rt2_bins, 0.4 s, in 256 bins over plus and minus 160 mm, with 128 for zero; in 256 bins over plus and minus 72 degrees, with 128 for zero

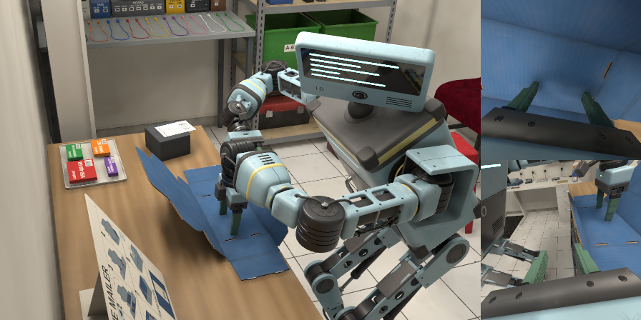R 366 -186 46, -5 91 -41, 99 10 12, 52. L 518 18 16, 10 0 -100, 0 100 0, 84. Base. Camera 915 1154 917, -30 -81 -51, -94 33 3

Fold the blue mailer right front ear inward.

0 162 133 127 127 133 122 134 128 128 128 128 128 128 59 128 128 128
